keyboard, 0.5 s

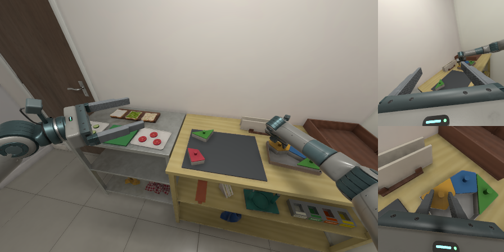R 561 608 604, 54 79 29, 48 -1 -88, 46. L -183 239 379, 82 7 57, 56 13 -82, 128. Camera 669, 0 61 79, 100 0 0

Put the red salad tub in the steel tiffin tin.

R> a4 r38 s1
